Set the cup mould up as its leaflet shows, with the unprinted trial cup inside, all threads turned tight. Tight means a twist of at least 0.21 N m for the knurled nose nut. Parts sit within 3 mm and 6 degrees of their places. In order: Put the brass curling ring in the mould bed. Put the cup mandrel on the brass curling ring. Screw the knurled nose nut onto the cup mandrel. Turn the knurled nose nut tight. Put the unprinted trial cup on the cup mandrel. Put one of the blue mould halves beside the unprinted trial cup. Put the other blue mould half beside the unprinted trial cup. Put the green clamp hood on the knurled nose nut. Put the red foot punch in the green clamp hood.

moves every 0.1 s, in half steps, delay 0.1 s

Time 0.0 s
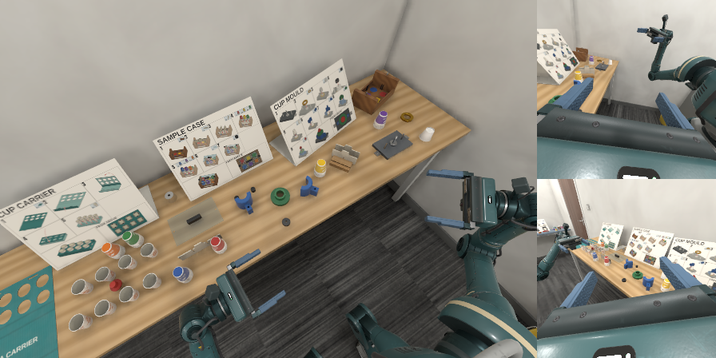C559 R590647316404511527524479595110e654715299 L491668278585506553552503415110e461716196

hold
R500496500 L500496500
R500484500e500484500 L500484500e500484500
R500468500e500468500 L500468500e500466500
R500454500e502454501 L500454500e499456502
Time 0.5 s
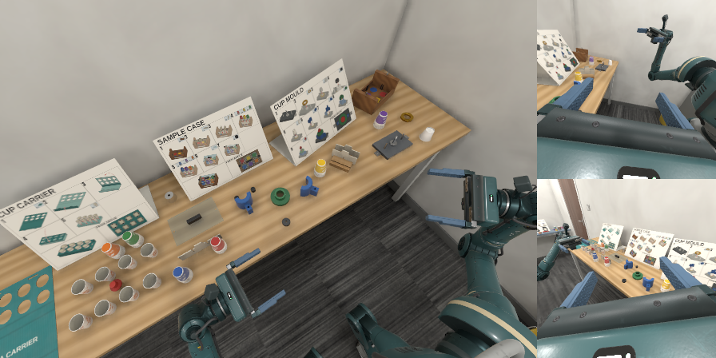C559 R590644316404511527524479595110e654713299 L491666278585506553552503415110e461715196

R500448500e505448503 L500448500e498452503
R500450500e505448503 L500450500e498454503
R500460500e500460500 L500460500e500460500
R500462500e498462499 L500462500e501460498
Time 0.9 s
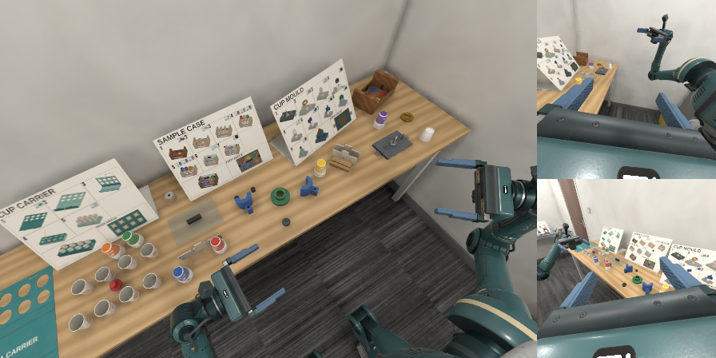C559 R590634316404511527524479595110e655703300 L491655278585506553552504415110e461705197

R500458500e500458500 L500458500e500458500
R500460500e500460500 L500460500e500460500
R500462500e500462500 L500462500e500460500
R500468500e495470497 L500468500e502464497
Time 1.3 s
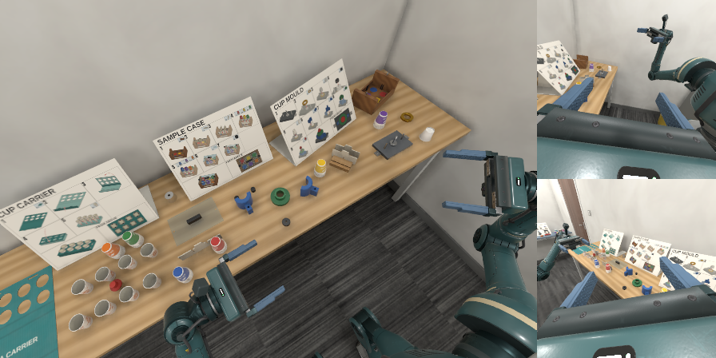C559 R590625316404511527524479595110e655694300 L491647278585506553552503415110e461697197

R500480500e492482494 L500480500e503476495
R500494500
hold
L500500500
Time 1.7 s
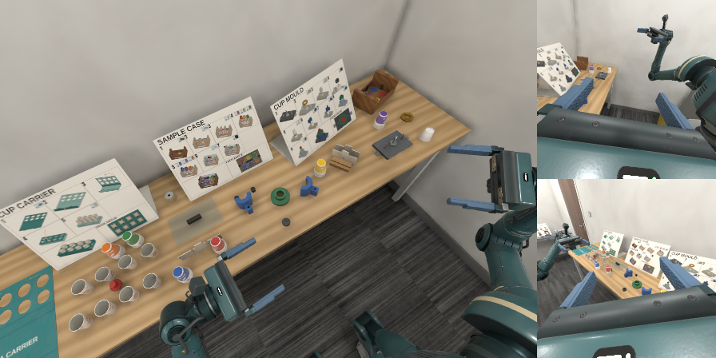C559 R590622316404511527524479595110e654690299 L491644278585506553553503415110e462691196

hold
hold
B503501499
B511503497
B523505495
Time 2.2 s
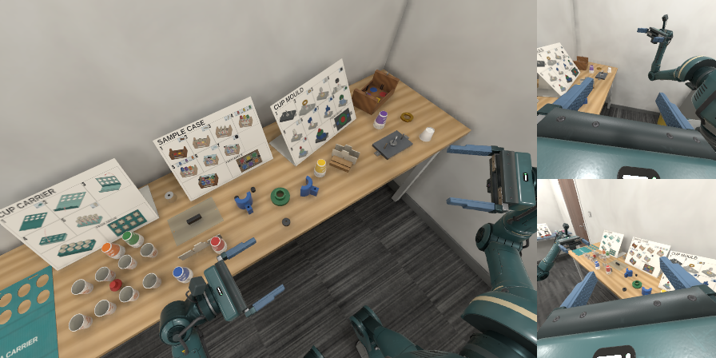C559 R590622316404511527524479595110e653690299 L491644278585506553552503415110e461692196

B534507492
B544509489
B552512487
B559513486
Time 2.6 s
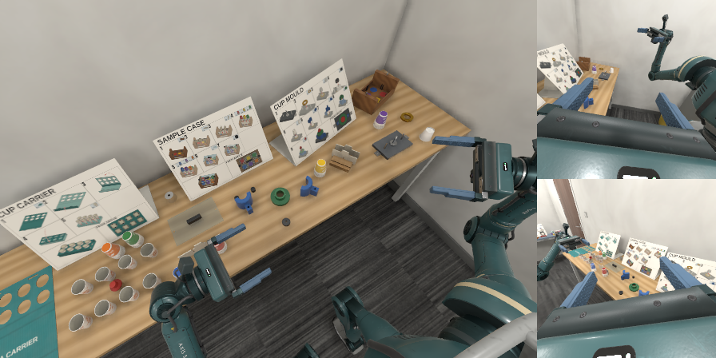C559 R582622325405511529526479594110e646690306 L483643289586506551551504414110e451692208

B564514485
B566514484
B566514484
B564513484
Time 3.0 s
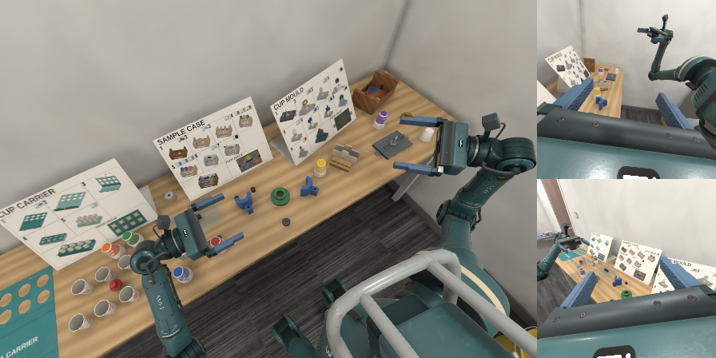C559 R567622342406511533530479593110e630690321 L466644311588506547547503412110e431691231

B559513485
B553512487
B546510489
B537508491
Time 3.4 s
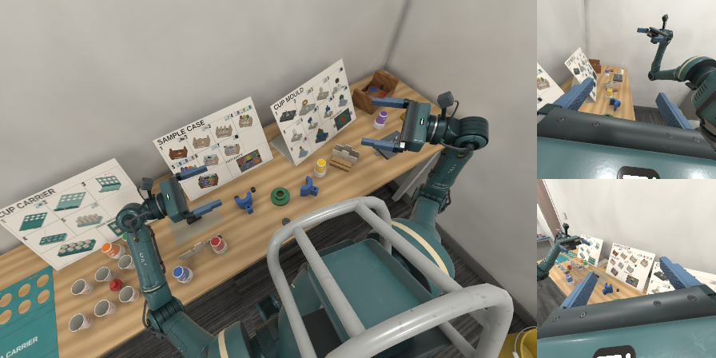C559 R554622360408511537534479592110e616690336 L451644333590506543543503410110e413691255

B526506494
B514503497
hold
hold
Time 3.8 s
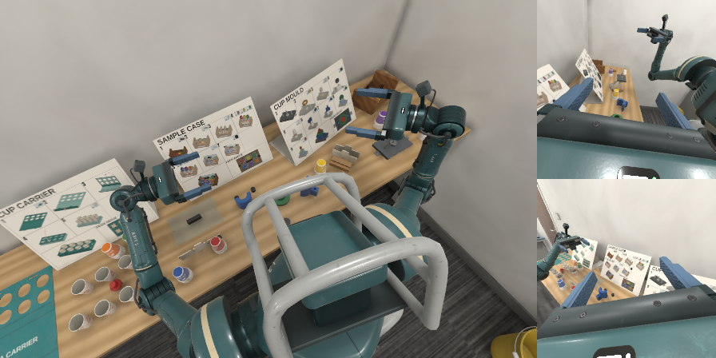C559 R547622369409511539536479591110e609690343 L444644344591506541541503409110e405691266

hold
hold
hold
hold
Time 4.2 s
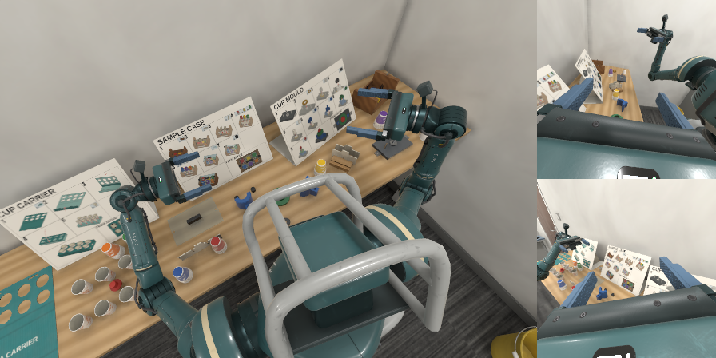C559 R548622368409511539536479591110e609690343 L445643343591506541541503409110e405691266

hold
L499504504497498500500
L498514516490496503500
L497528532480492508500
L492546549467486511500
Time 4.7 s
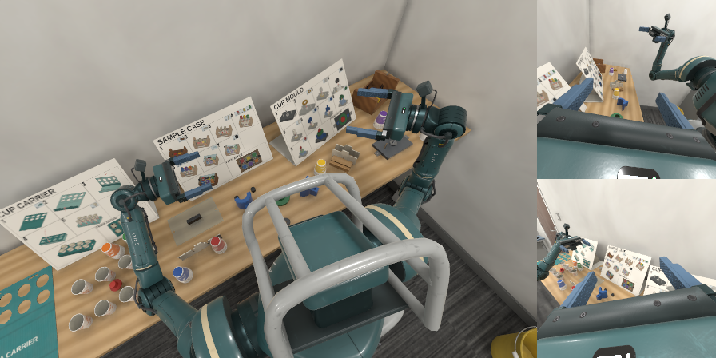C559 R548622368409511539536479591110e609690343 L445645345590508542542501409110e405691266

L483564562457476516500
L470580569450468518500e479458505
L450592570446460523500e477450505
L426602565446452528500e478446504
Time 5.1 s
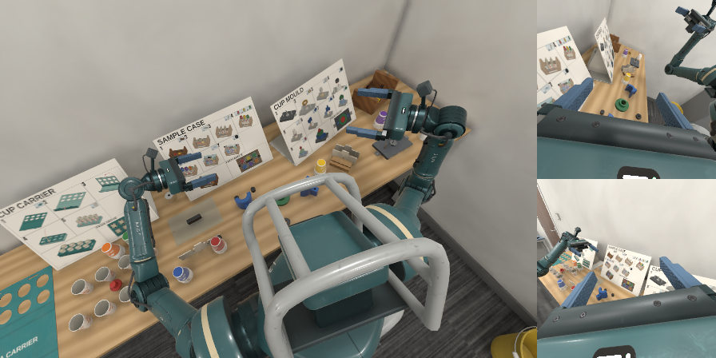C559 R548622368409511539536479591110e609690343 L442657357581531550556481420110e402684268

L403604556446444530500e479444502
L381600543451438531500e478442499
L361590526457436533500e481444496
L348576509463434535500e484446496
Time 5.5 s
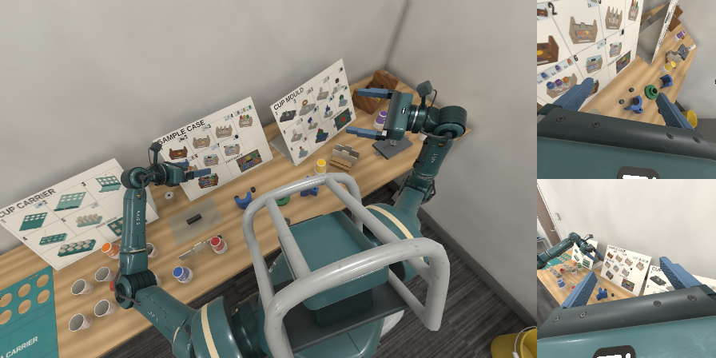C559 R548622368409511539536479591110e609690343 L426676369555562556582470452110e398673269

L346558495469438532500e487454493
L354540484478444531500e488460489
L373524478486452527500e489464492
L400510478489462522500e493472493
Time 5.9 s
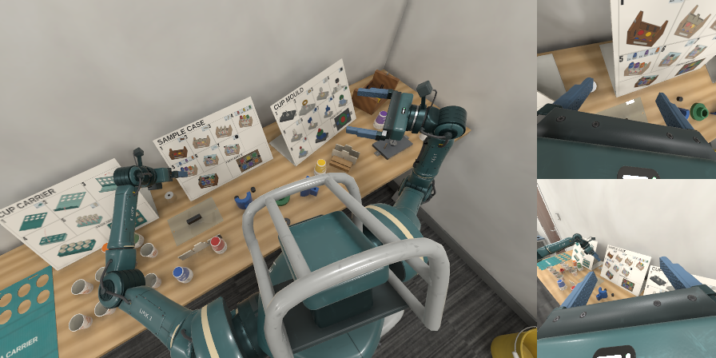C559 R548622368409511539536479591110e609690343 L391692369508585551599488505110e395663268

L431504483494474515500e496484495
L467502491497488508500e498490496
L490502497
L498500499
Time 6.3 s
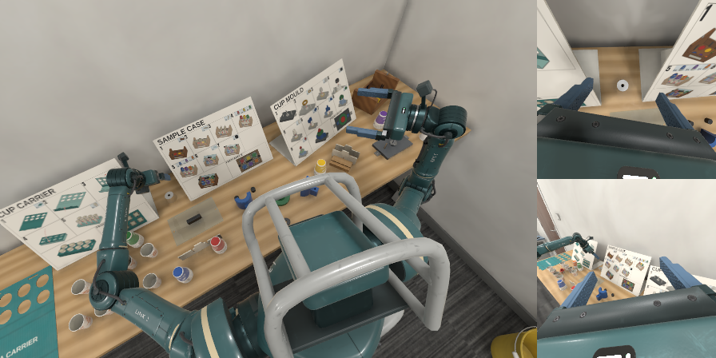C559 R548622368409511539536479591110e609690343 L376693366488588547597500525110e394659267

hold
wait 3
L503500500
hold
hold
